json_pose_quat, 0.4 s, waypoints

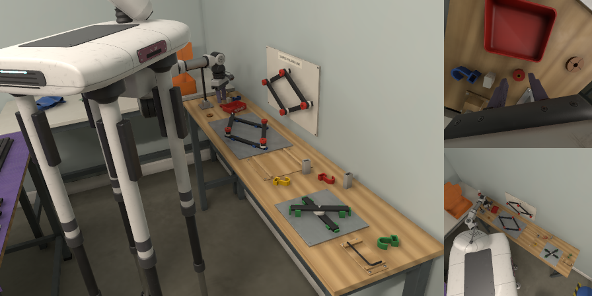R 880 15 47, 0 -2 -100, -100 9 -1, 43. Base. Camera -803 -767 723, 80 38 -47, 39 -92 -9
{"arm": {"position": [0.880, 0.015, 0.047], "rotation": [0.007, 0.676, -0.737, 0.010], "gripper": 0.043}, "base": [0.000, 0.000, 0.000]}

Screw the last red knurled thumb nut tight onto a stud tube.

{"arm": {"position": [0.878, 0.016, 0.015], "rotation": [0.004, 0.587, -0.809, 0.009]}}
